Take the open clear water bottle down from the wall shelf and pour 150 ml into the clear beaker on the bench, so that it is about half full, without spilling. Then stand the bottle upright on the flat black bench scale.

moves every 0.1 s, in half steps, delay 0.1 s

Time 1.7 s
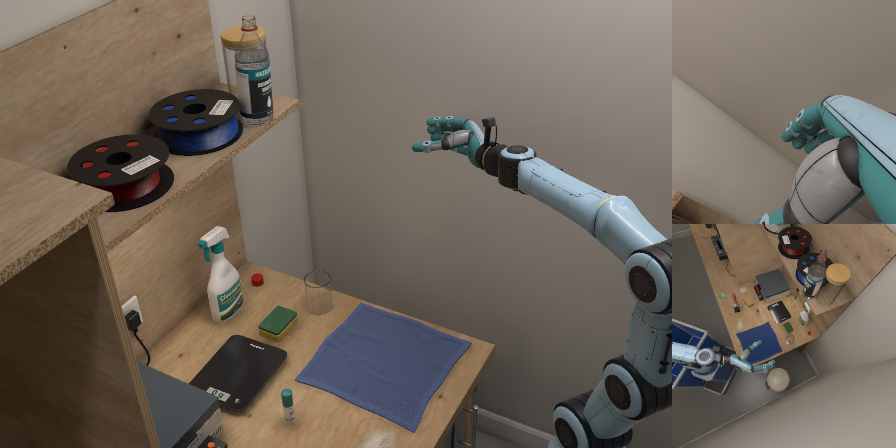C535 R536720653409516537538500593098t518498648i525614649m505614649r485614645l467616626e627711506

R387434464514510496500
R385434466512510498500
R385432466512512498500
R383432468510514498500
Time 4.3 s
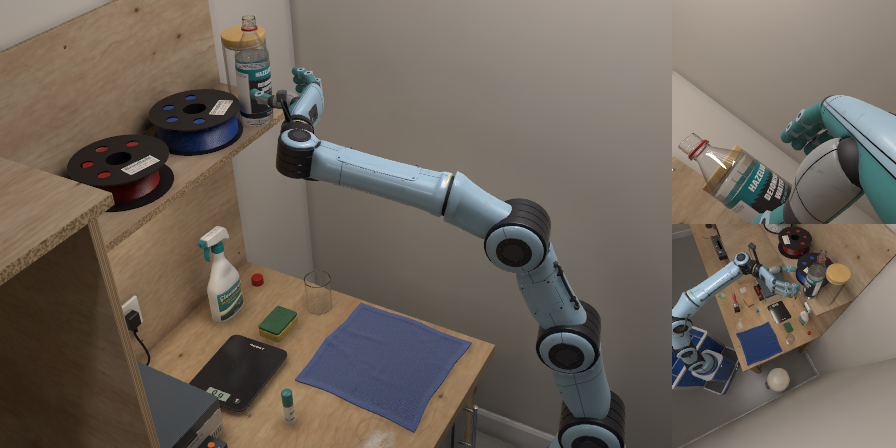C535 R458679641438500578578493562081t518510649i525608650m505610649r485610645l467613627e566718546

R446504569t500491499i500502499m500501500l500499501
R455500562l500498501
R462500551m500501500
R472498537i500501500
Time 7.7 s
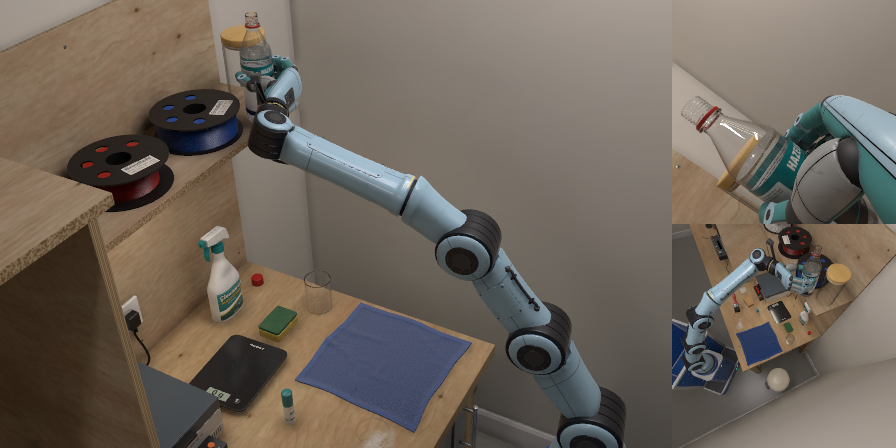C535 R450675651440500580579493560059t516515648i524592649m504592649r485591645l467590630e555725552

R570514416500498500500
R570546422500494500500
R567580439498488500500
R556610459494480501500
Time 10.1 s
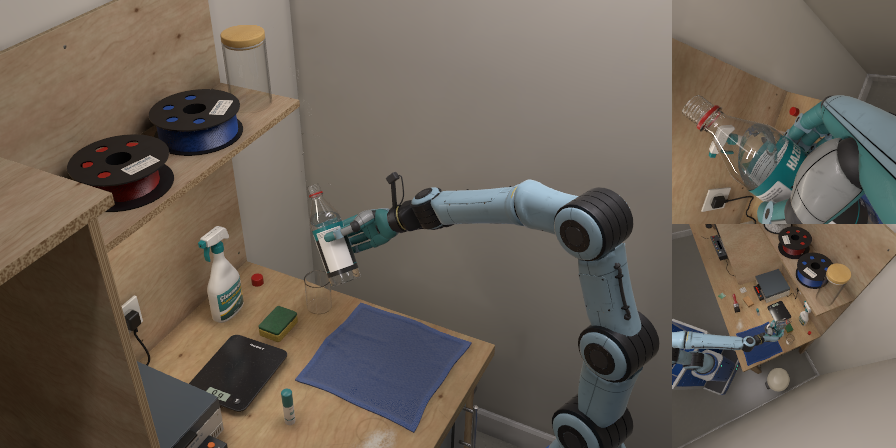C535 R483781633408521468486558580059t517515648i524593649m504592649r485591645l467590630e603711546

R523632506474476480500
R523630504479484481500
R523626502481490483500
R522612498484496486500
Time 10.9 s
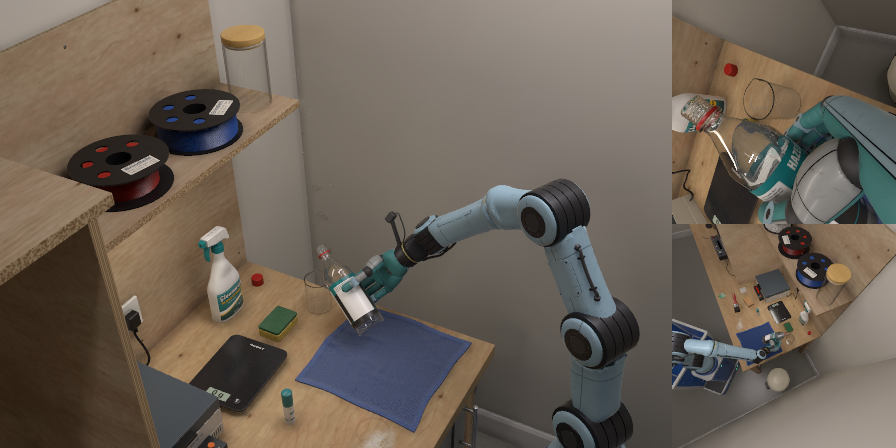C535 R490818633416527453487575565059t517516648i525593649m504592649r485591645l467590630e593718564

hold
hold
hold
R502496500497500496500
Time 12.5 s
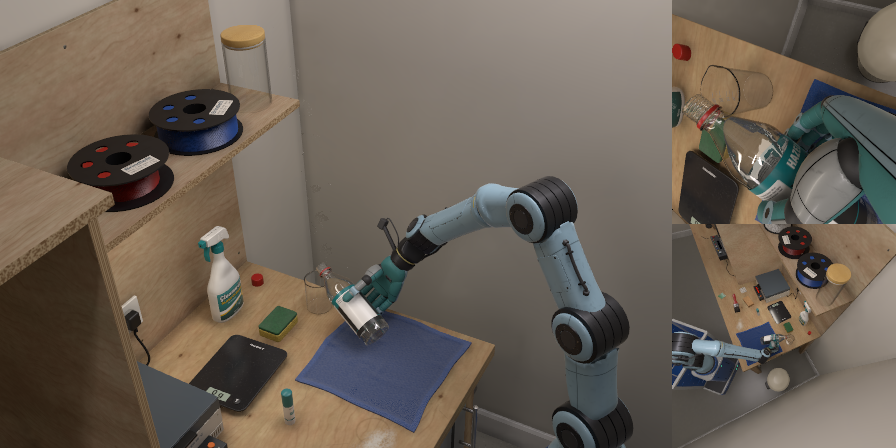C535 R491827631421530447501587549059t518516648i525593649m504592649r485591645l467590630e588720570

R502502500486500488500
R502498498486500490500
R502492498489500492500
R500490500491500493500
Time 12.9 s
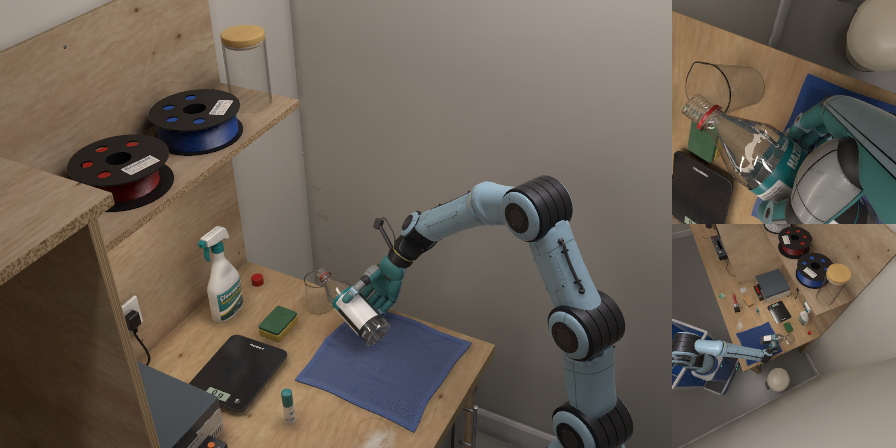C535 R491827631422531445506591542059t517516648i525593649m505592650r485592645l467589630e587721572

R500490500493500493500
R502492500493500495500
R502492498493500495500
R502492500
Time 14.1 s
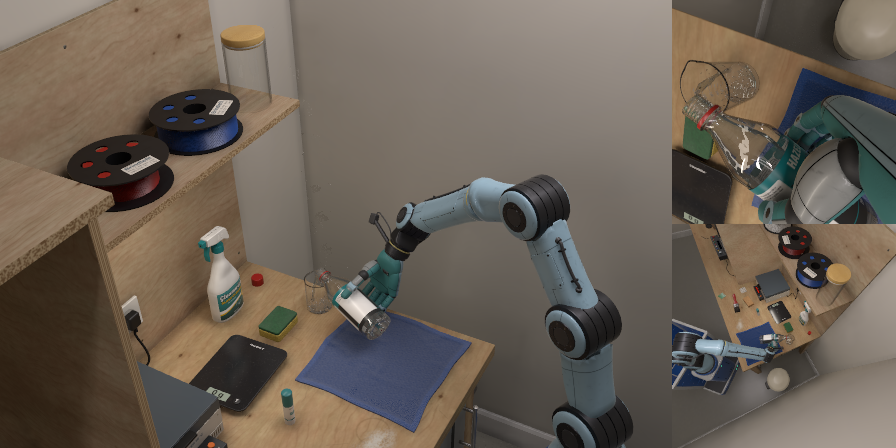C535 R491824631424531443512593535058t517516648i525593649m505592650r485592645l467589630e586721573

hold
R500496500498500498500
hold
hold
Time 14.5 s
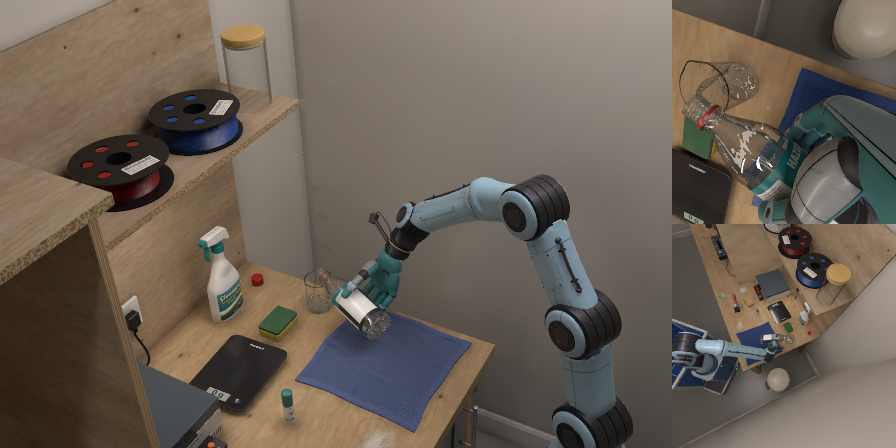C535 R491824631424531443512593535058t517516648i525593649m505592650r485592645l467589630e586721573

hold
R502496500
R502496500498500498500
hold
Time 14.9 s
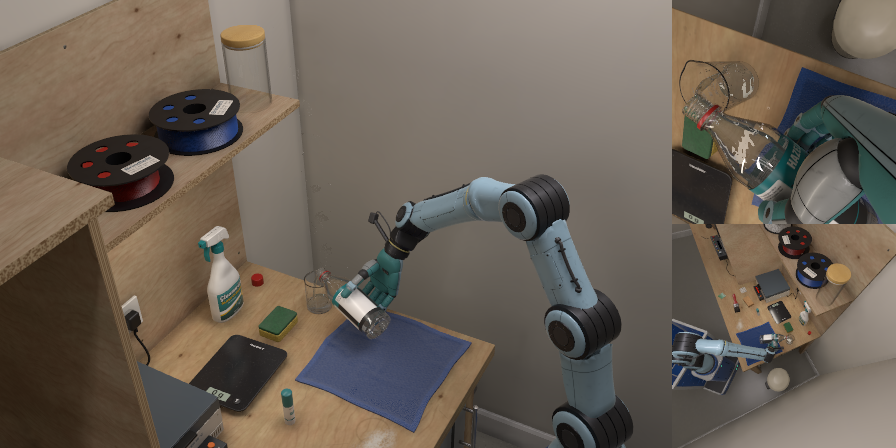C535 R491824631424531443513593534058t517516648i525593649m505592650r485592645l467589630e586721573

R500496500
hold
hold
R500496500498500498500
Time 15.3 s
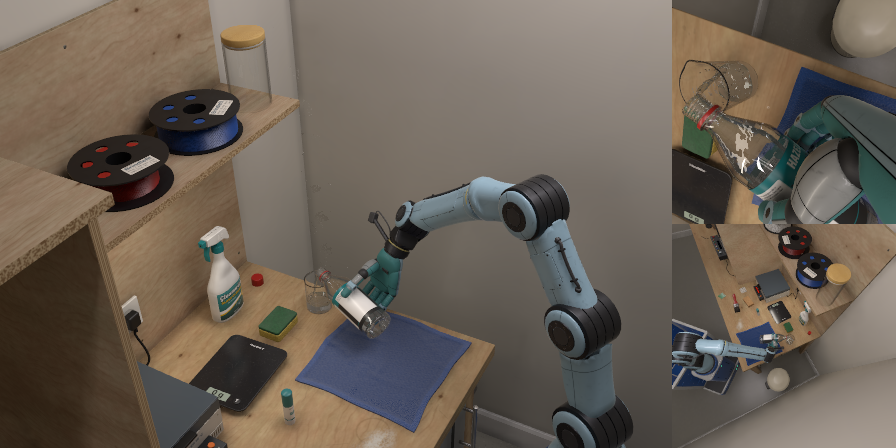C535 R491824631424531442513593534058t517516648i525593649m505592650r485592645l467589630e586721573

hold
hold
R502496500
hold
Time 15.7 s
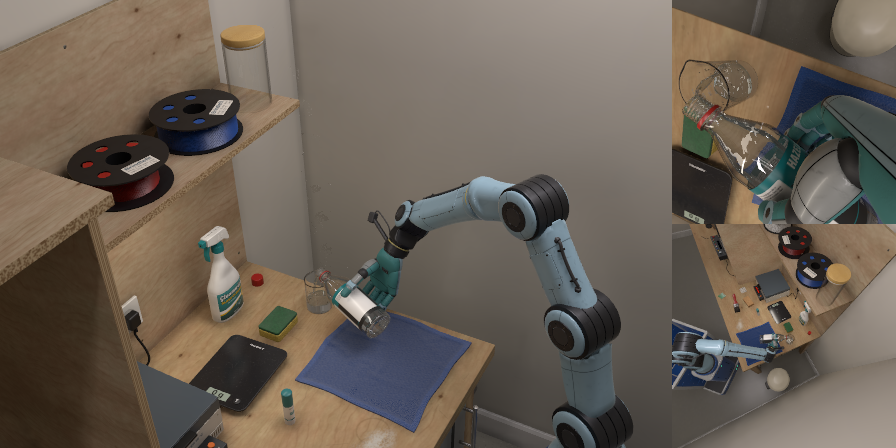C535 R491823631425531442513593533058t517516648i525593649m505592650r485592645l467589630e586721573

R502496500498498498500
hold
R500496500
hold
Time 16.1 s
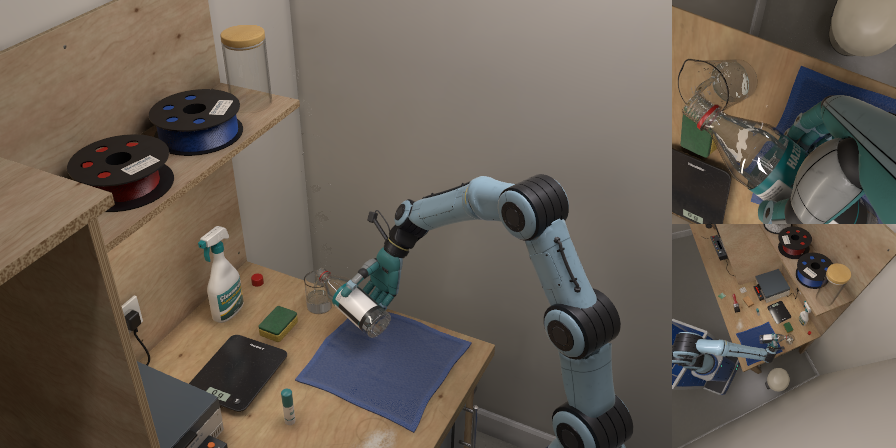C535 R492823631425531441514594532058t517516648i525593649m505592650r485592645l467589630e585721574

hold
hold
hold
hold
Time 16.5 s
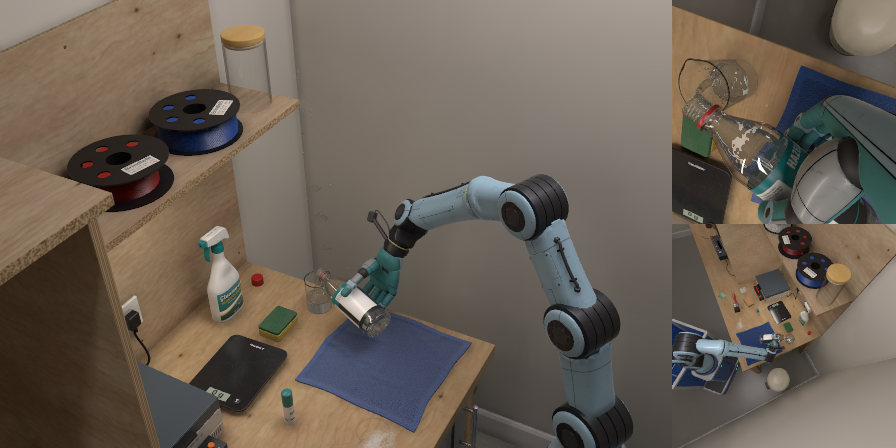C535 R491823631425531441514594532058t518516648i525593649m505592650r485592645l467589630e585721574

hold
hold
hold
hold
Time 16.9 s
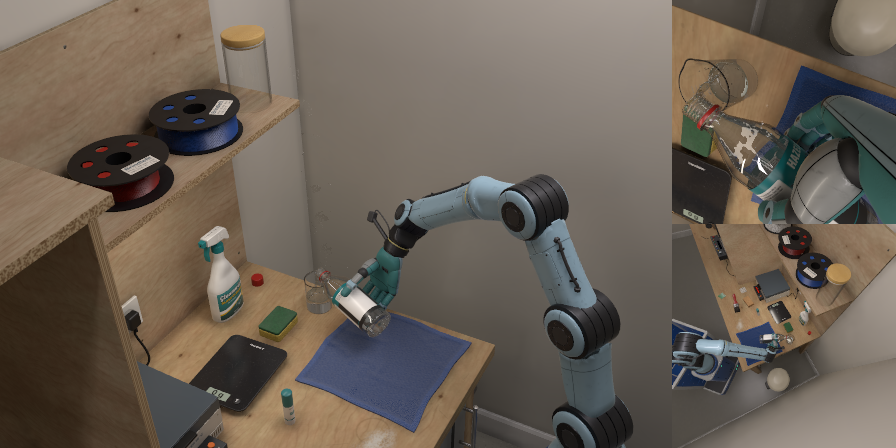C535 R491823631425531441513594532058t518516648i525593649m505592650r485592645l467589630e585721574

hold
hold
hold
hold
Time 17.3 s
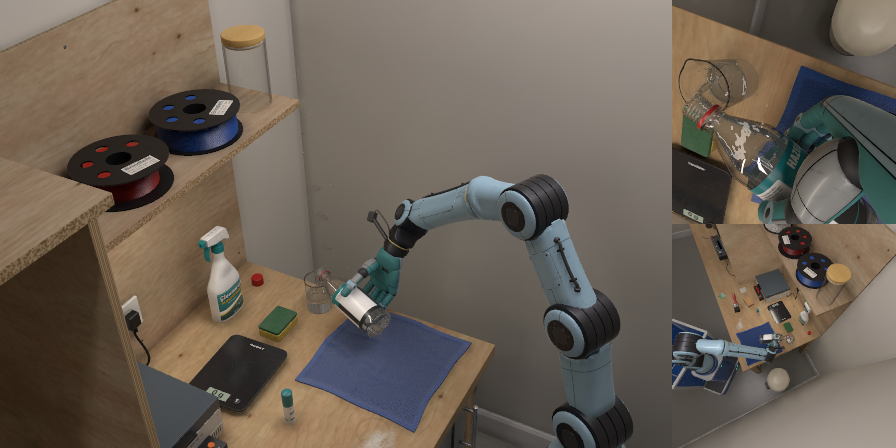C535 R491823631425531441513594532058t518516648i525593649m505592650r485592645l467589630e585721574

hold
hold
R500498500504502501500
R500498500507502505500
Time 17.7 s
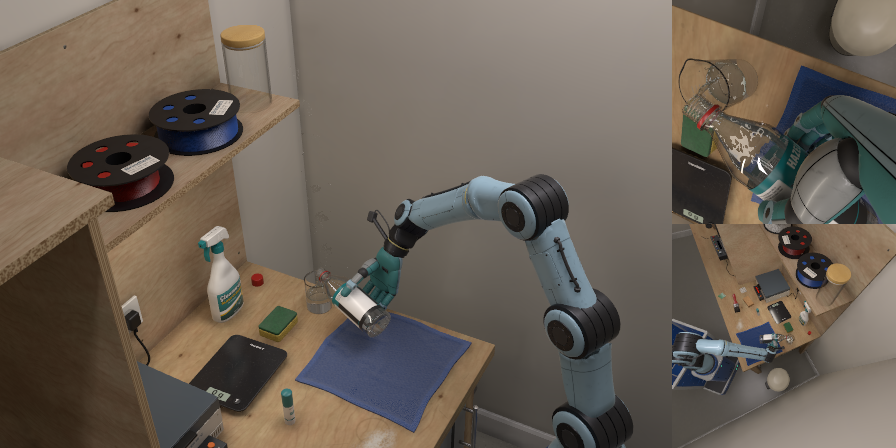C535 R491823631425531441513594533058t518516648i525593649m505592650r485592645l467589630e585721574

R500498500512500510500
R500498502514500512500
R500498502516500514500
R500496502516500512500
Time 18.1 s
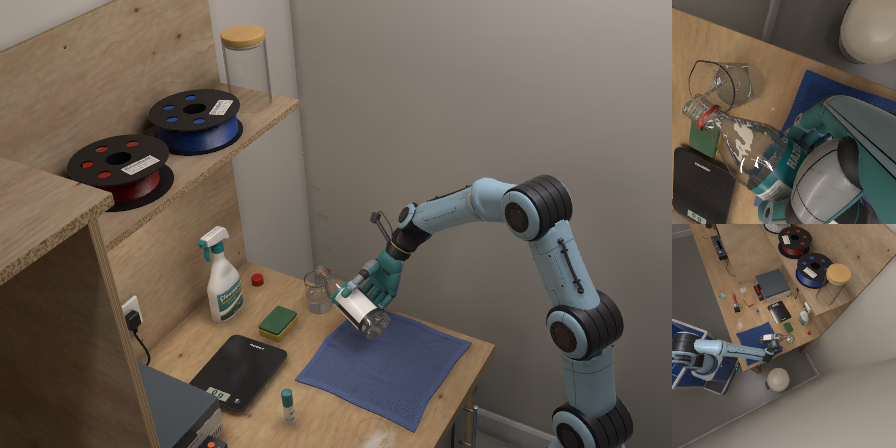C535 R491823631423531444507591541058t517516648i525593649m505592650r485592645l467589630e587720571

R500498502516500510500
R500498502513500508500
hold
hold
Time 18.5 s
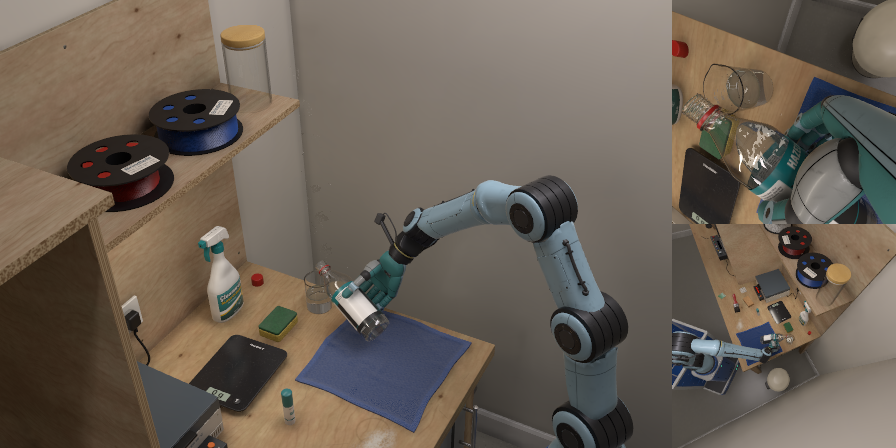C535 R491823631421531447501588548058t517516648i525593649m505592650r485592645l467589630e589720569

hold
hold
hold
hold
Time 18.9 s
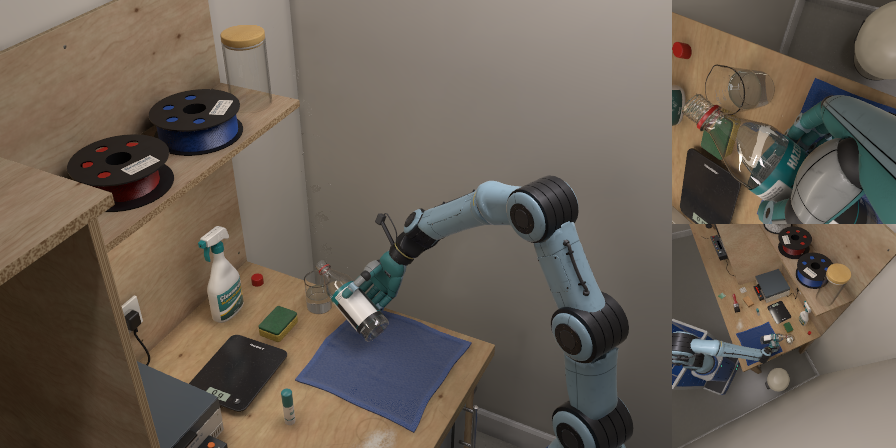C535 R491823631421531447501587549058t517516648i525593649m505592650r485592645l467589630e589719569

hold
hold
R500496500500500500500
R497484494502500502500
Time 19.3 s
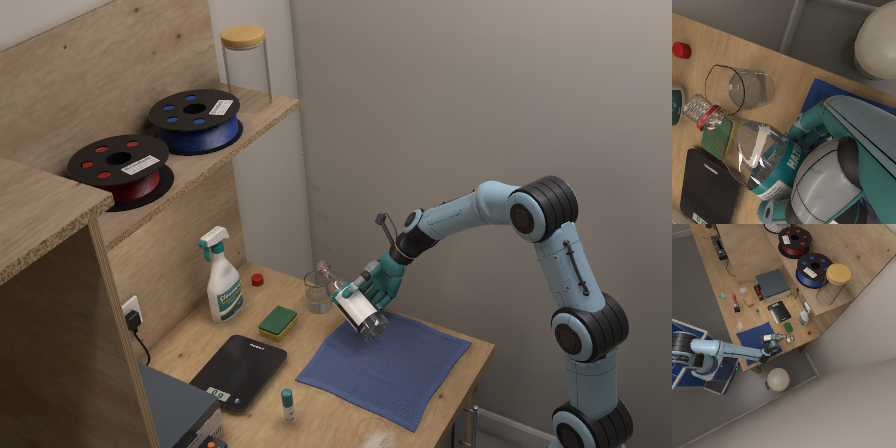C535 R491823631421531447501587549058t517516648i525593649m505592650r485592645l467589630e589719569

R492468489505500505500t502526496i500483498r500497500
R487446484509498509500
R485430480516494514500t502525496i500484498
R480422477524490521500t503525496
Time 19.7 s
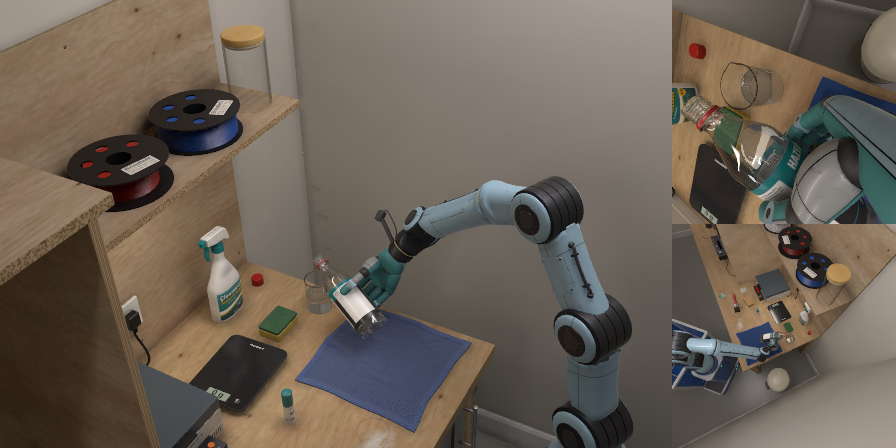C535 R489816629420530448496584554058t517516648i525593650m505592650r485592645l467589630e591717564

R476420476528488524500
R470430475531486527500m500490498
R465438473531484527500
R459450474529484530500
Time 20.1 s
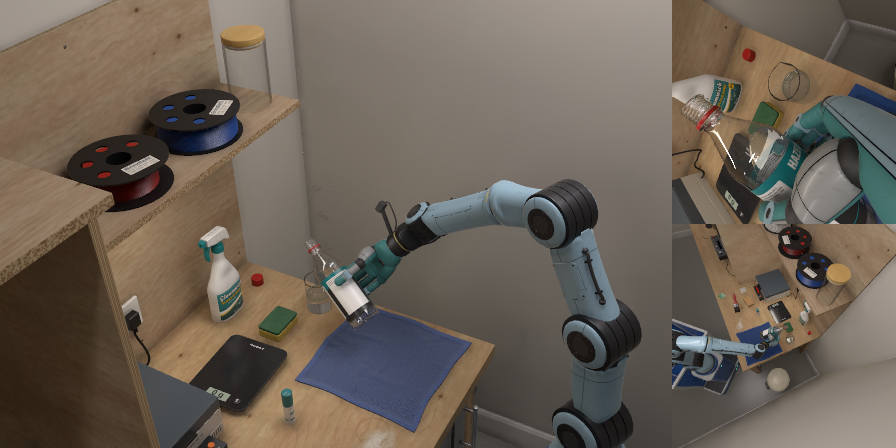C535 R484803625420527446478571567059t517516648i525593650m505592650r485592645l467589630e595715557

R453460475529484530500
R448474476527484532500e485506505
R444482477527484532500
R442494477525484532500
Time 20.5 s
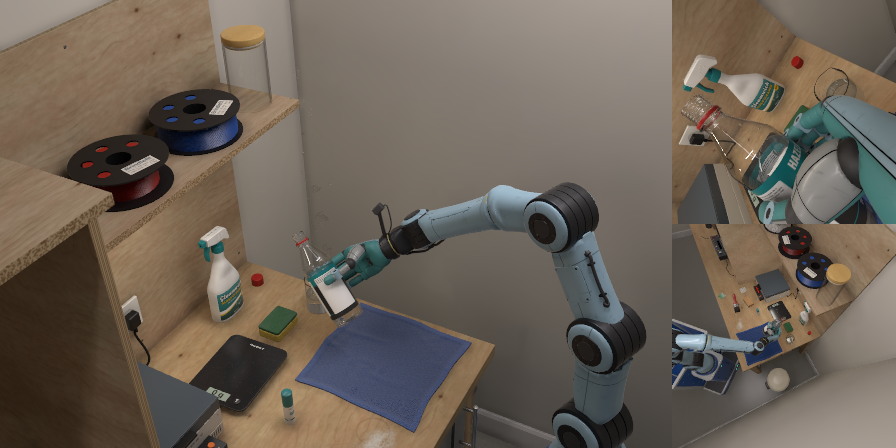C535 R476798621421522443462555574059t517516648i525593650m505592650r485592645l467589630e594716556

R440498477526482534500
R438506480524482535500
R436510480524482535500t504524497
R434512478522482535500
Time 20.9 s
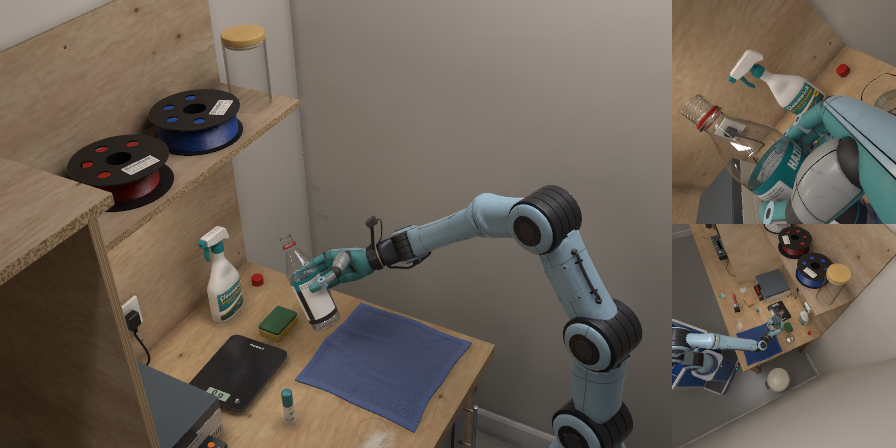C535 R464798616424515436442530576059t517516648i525593650m504592650r485592645l467589630e586721562

R429512477520482537500
R421516474520482537500
R410518472518482538500
R397522466513482530500
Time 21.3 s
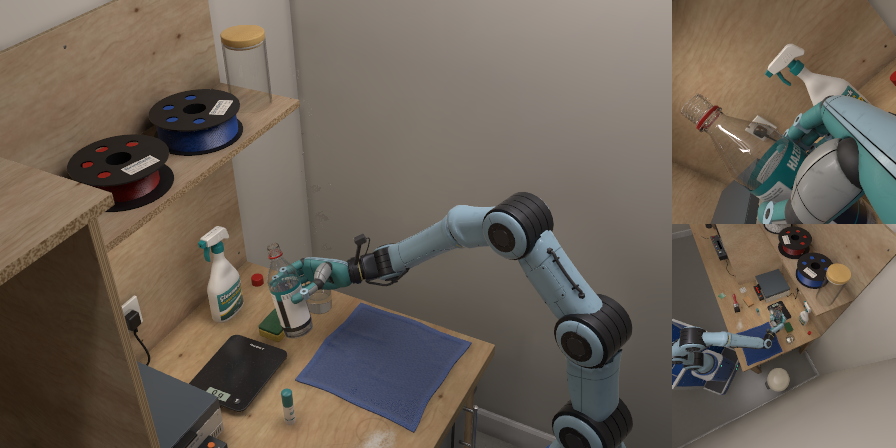C535 R453800612429509430431509572059t517515648i525592650m504591650r485591645l467588630e577728568

R386528462510484523500
R390538461504488514500
R401546463
R422550470
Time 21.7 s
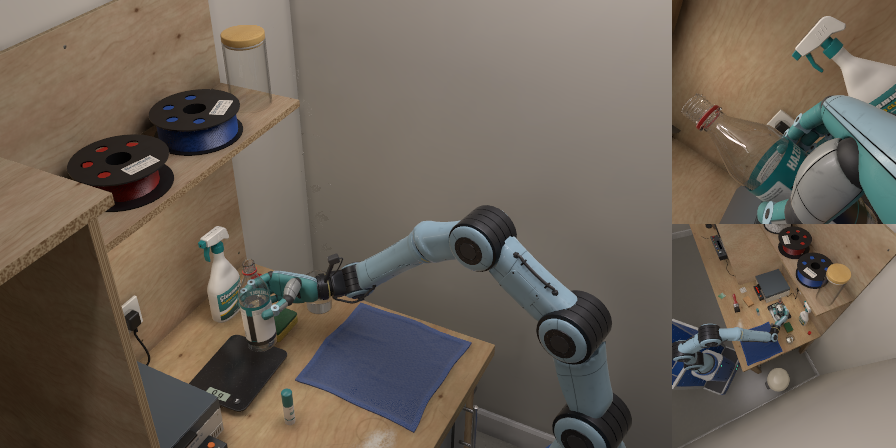C535 R434805605435504424424495565059t517515648i525592650m504591650r485591645l467588630e562739574

R441548475
R461540482
R476528490
R487516494
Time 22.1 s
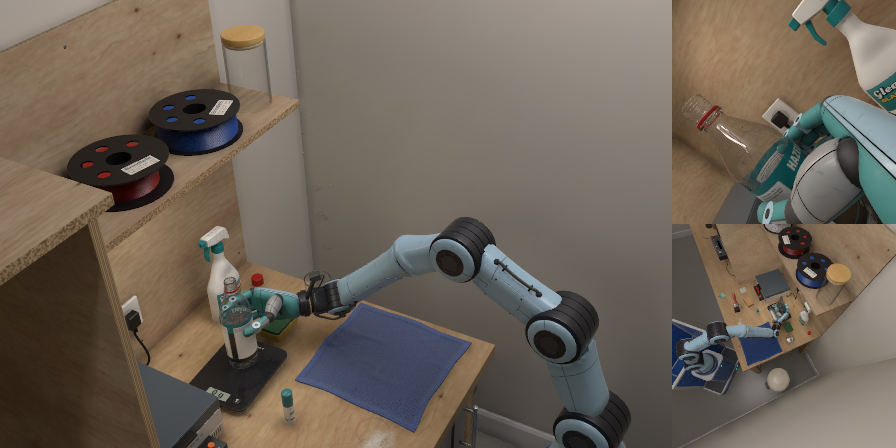C535 R424814601435504424424495565059t517515648i525592650m504591650r485591645l467588630e551748576

hold
hold
hold
hold
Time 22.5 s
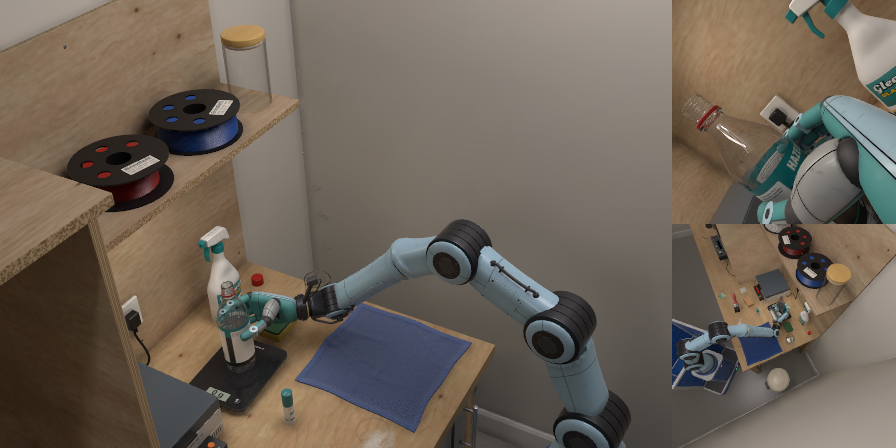C535 R423815601435504424424495565059t517515648i525592650m504591650r485591645l467588630e551748576

R502502500
R502506500
R500510500
R500510500
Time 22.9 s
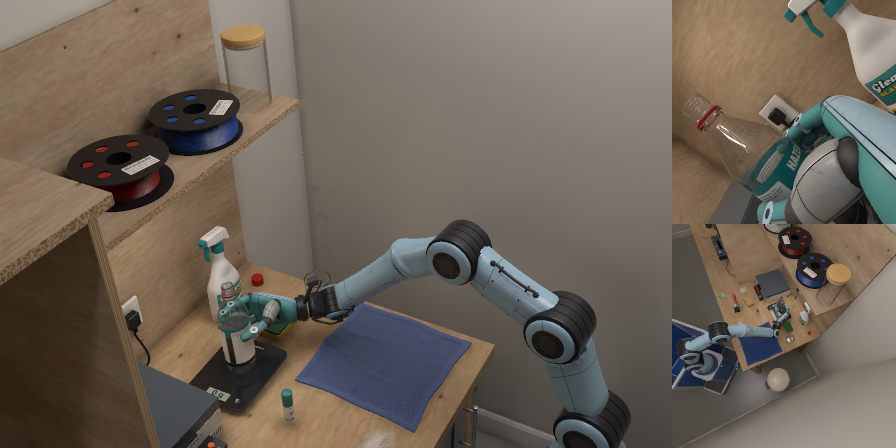C535 R423816601435504424424495565059t517515648i525592650m504591650r485591645l467588630e550749576

R500510500
R500510500
R500510500
R500498500t502526496i499486498r501497499
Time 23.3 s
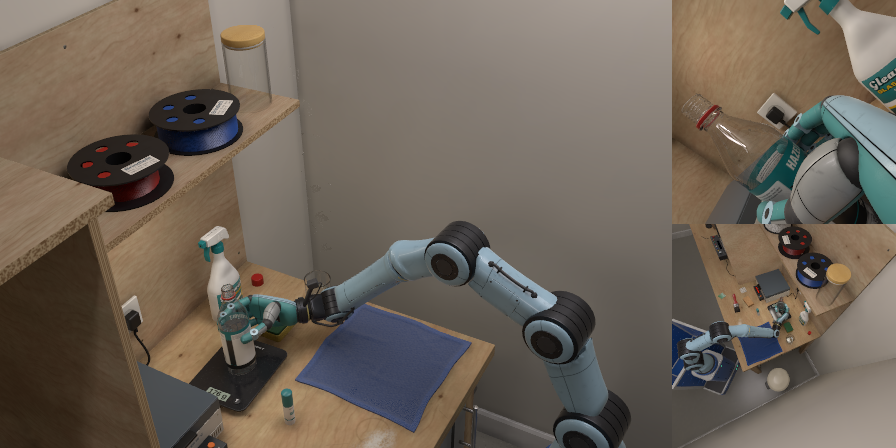C535 R423817601435504424424495565059t519515648i525592650m505591650r485591645l467587630e550750577

hold
hold
hold
hold
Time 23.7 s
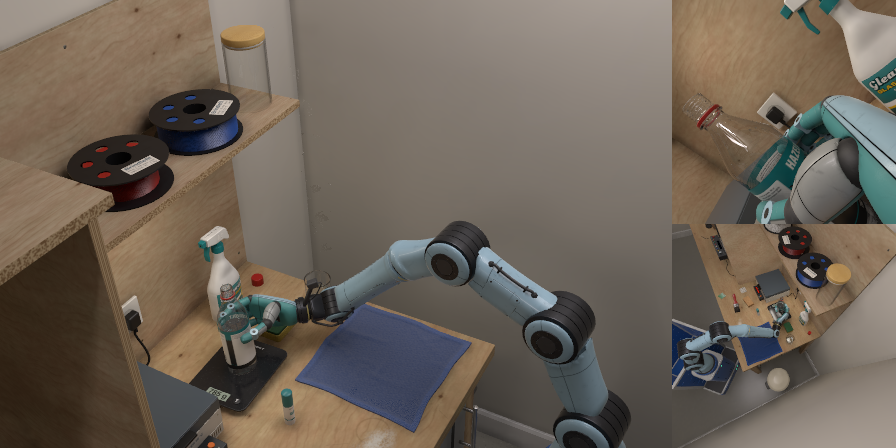C535 R423817601435504424424495565059t519515648i524592650m504591650r485590645l467587630e550750576

hold
Rt500522497i500488498m501493498r500498500l500499500
Rt500509499i500495499m500497499r500499500
R502500500t501500500i500501500m500501500r500501500l500501500
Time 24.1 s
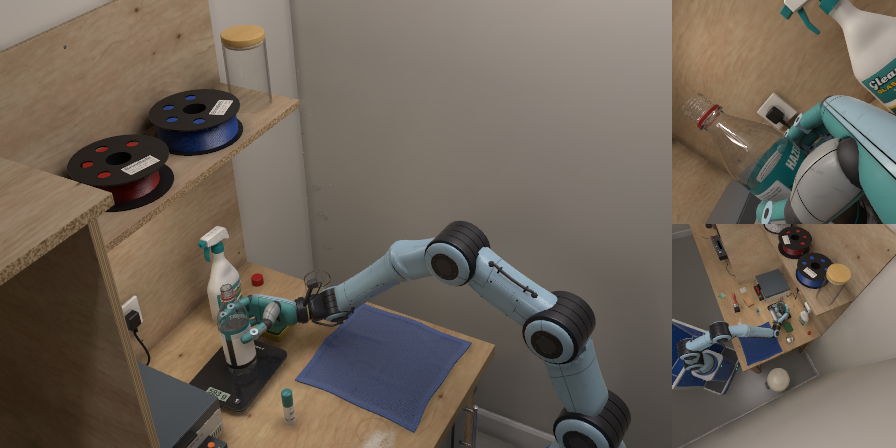C535 R423817601435504424424495565059t518515648i524592649m505591650r485590645l467587630e550750576

Rt501500500
Rt500501500i500501500m500501500r500501500l500502500
Rt500501500i500501500m500501500r500501500
Rt501500500i500502500m500502500r500503500l500503500
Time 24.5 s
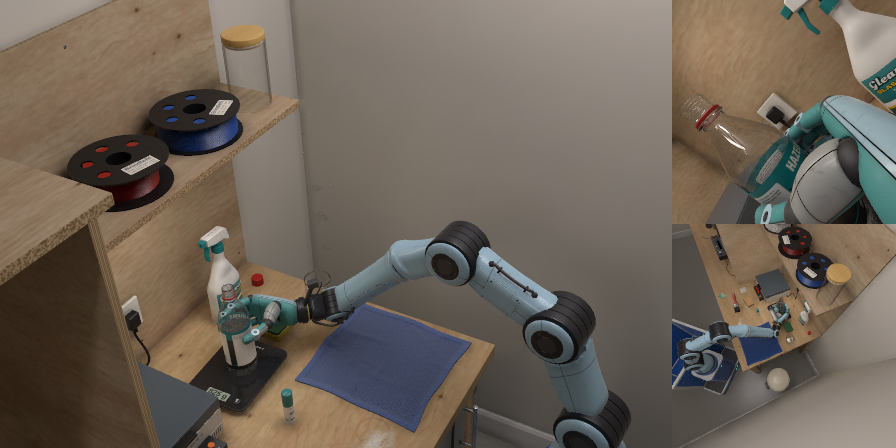C535 R423817601435504424424495565066t518511648i524595649m504593650r485592645l467589630e550750576

Rt500497500i500506500m500507500r500508500l500507500
Rt500494500i500510500m500512499r500511500l500513500
Rt499491500i500510500m500512500r500512500l500516499
Rt499489500i500509500m500510500r500511500l500514498
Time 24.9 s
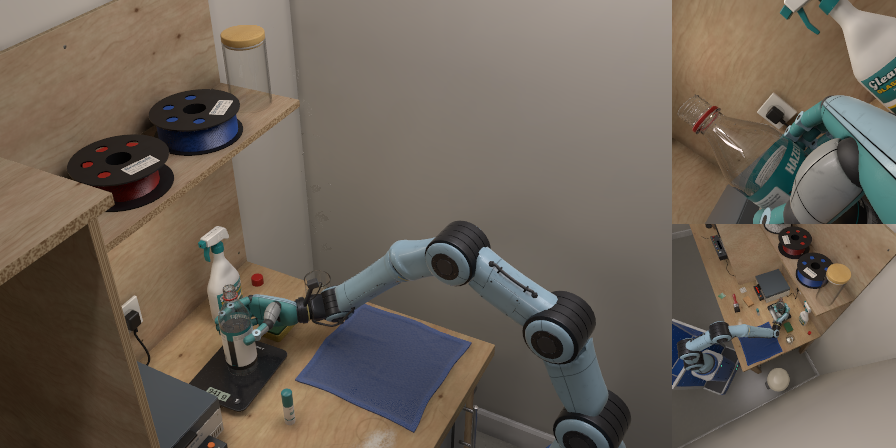C535 R423817601435504424424495565084t518503648i524605650m504605649r485604645l467603630e550750576

Rt500488500i500509500m500509500r500510500l500510497
Rt500492500i500508500m500508500r500509500l500508497
Rt500499500
Rt500503500
